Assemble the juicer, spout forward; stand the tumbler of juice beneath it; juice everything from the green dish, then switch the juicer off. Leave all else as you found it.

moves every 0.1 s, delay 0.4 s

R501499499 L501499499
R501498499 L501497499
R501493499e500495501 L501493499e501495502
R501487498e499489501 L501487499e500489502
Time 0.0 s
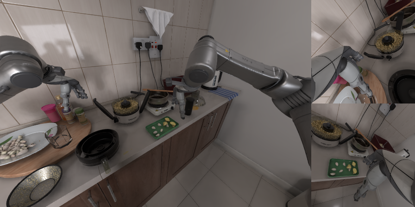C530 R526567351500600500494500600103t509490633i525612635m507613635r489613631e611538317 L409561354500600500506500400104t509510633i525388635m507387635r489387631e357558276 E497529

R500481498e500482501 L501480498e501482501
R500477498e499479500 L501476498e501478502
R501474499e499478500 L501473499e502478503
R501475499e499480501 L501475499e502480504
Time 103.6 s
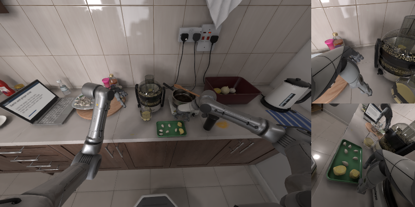C544 R542643357500600501404500529022t515524622i517578624m507547580r489543571e629594291 L448619382549586511520501402101t509507634i525390636m506390636r489390632e423633285 E497543

R508506490498500494500
R503509494499500497500
R496506497
R490502498
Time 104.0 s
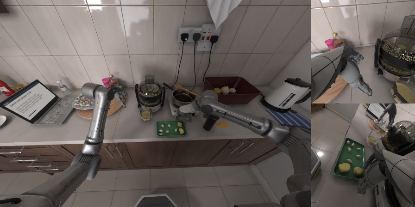C544 R546643354507600498405508529022t515524622i517578624m507547580r489543571e631591290 L448619382549586511520501402101t509507634i525390636m506390636r489390632e423633285 E497543

R487500498
R487499499
R492498499
R496496499
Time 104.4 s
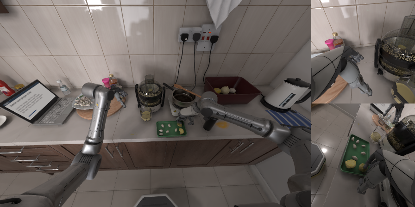C544 R548646351513599496405514529021t515524622i517577623m507547580r489543571e631592290 L448619383549586511520501402101t509507634i525390636m506390636r489390632e423633285 E497543

R497492500500500501500
R495489503501500503500
R490491508502500506500
R485496511503500508500
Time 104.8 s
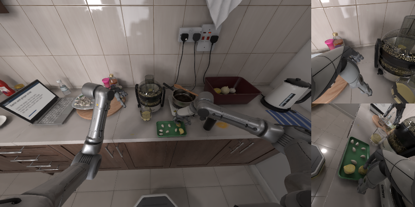C544 R544646351513599496405514529021t515524622i517577623m507547580r489543571e629593292 L448619383549586511520501402101t509507634i525390636m506390636r489390632e423633285 E497543

R485499510502500508500
R489499508502500506500
R494499504
hold
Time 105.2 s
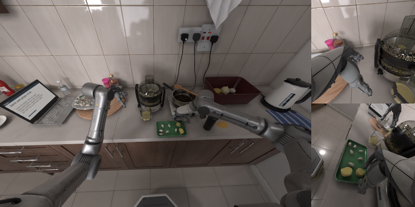C544 R541642353509600497405509529022t515524622i517577624m507547580r489543571e628593293 L448619383549586511520501402101t509507634i525390636m506390636r489390632e423633285 E497543

hold
hold
R508500494499501497500
R516501490498501494500
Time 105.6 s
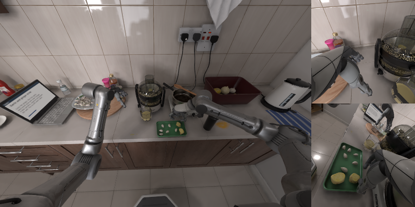C544 R536642357500600500404500529022t515524622i517577624m507547580r489543571e626596294 L448619382549586511520501402101t509507634i525390636m506390636r489390632e423633285 E497543

R520501487498500492500
R521502487498500492500
R514506491498500494500
R506510496
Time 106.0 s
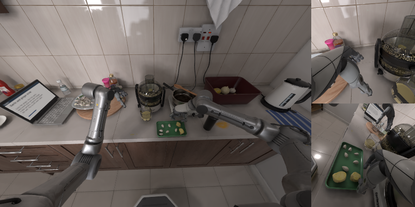C544 R539643355503600499405503530022t515524622i517578624m507547580r489543571e627595293 L448619382549586511520501402101t509507634i525390636m506390636r489390632e423633285 E497543

R498508498
R494503498
R493501498
R493500498
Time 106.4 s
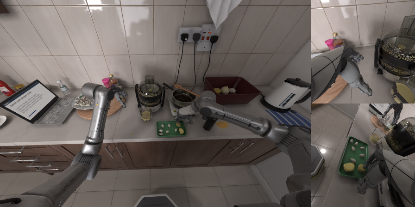C544 R546645352512599496405513529022t515524622i517578624m507547580r489543571e630592291 L448619383549586511520501402101t509507634i525390636m506390636r489390632e423633285 E497543

R495499499i499503501
R496497499i499504502
R496492501500500501500
R494489503501500503500
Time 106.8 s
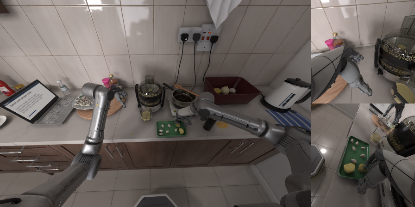C544 R544646351512599496405513529020t515524622i517575623m507547580r489543571e629593291 L448619383549586511520501402101t509507634i525390636m506390636r489390632e423633285 E497543

R490491507502500505500i500499500
R486495510503500508500i500499499
R486497510503500508500i500499499
R490498508502500506500
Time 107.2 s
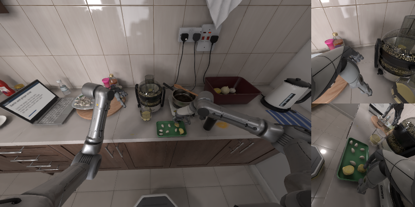C544 R543644352511599496405512529022t515524622i517579624m507547580r489543571e629593292 L448619383549586511520501402101t509507634i525390636m506390636r489390632e423633285 E497543

R494499504
R497499500501500501500
hold
hold
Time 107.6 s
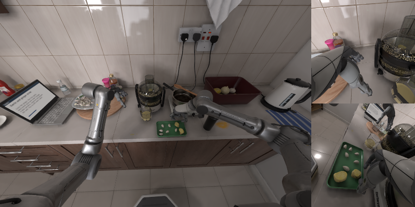C544 R537642356502600499404502530022t515524622i517578624m507547580r489543571e627595293 L448619382549586511520501402101t509507634i525390636m506390636r489390632e423633285 E497543

R500507493
R500515488
R499519490
R498517495
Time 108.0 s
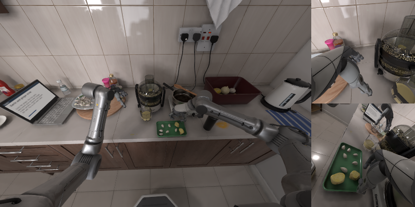C544 R536642357500600500404500530022t515524622i517578624m507547580r489543571e626596293 L448619382549586511520501402101t509507634i525390636m506390636r489390632e423633285 E497543

R498510498
R499503499
hold
Rt500502500i500498500
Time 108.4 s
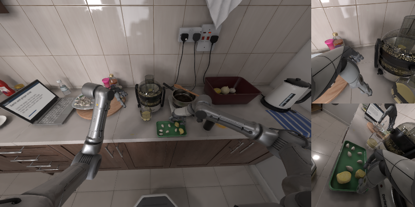C544 R536649354500600500404500529022t515524622i517578624m507547580r489543571e627599291 L448619383549586511520501402101t509507634i525390636m506390636r489390632e423633285 E497543

Rt501505500i501495500
hold
Rt501505500i501495500
Rt501505500i500495500
Rt501505500i500495500
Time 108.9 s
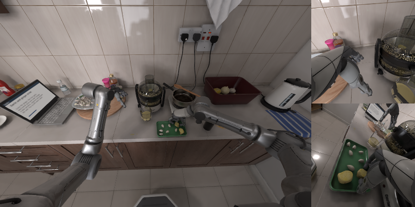C544 R536650354500600500404500530022t515524622i517577624m507547580r489543571e626600290 L448619383549586511520501402101t509507634i525390636m506390636r489390632e423633285 E497543

Rt500502499i500498499
R500500499t500505498i501495498m500500497r500500497
Rt500505498
Rt500506499i501494498m500500496r500500497
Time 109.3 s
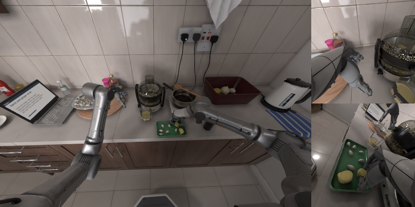C544 R536650354500600500404500530014t516529623i518572624m507547580r489543571e626600290 L448619383549586511520501402101t509507634i525390636m506390635r489390632e423633285 E497543

Rt500506499m500500497r500500497
Rt500506499i501494498m500500497r500500497
Rt500506499m500500497r500500497
hold
